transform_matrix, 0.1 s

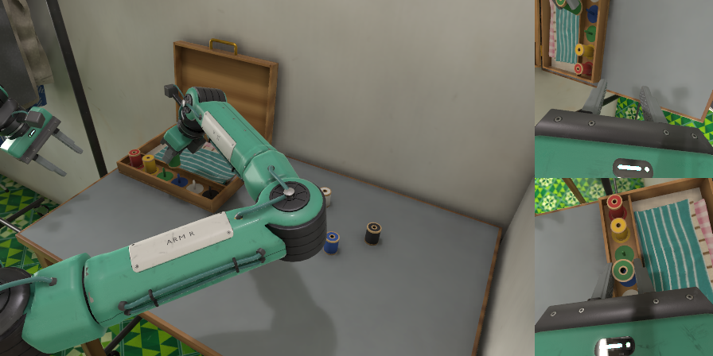R 606 -177 101, 13 57 -81, 98 -22 0, 30. L 455 -3 142, 40 -33 -86, -86 18 -47, 51. Base. Camera -118 -672 676, 75 26 -61, 33 -95 0
right matrix: 0.174 0.976 0.129 0.606 0.792 -0.217 0.571 -0.177 0.585 0.003 -0.811 0.101; gripper: 0.030
left matrix: -0.313 -0.864 0.396 0.455 -0.925 0.182 -0.333 -0.003 0.215 -0.470 -0.856 0.142; gripper: 0.051
base: 0.000 0.000 0.000

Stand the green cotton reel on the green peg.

right matrix: 0.168 0.978 0.123 0.608 0.793 -0.208 0.572 -0.160 0.585 0.002 -0.811 0.097; gripper: 0.026
left matrix: -0.313 -0.863 0.396 0.455 -0.925 0.182 -0.333 -0.004 0.216 -0.470 -0.856 0.142
base: 0.000 0.000 0.001
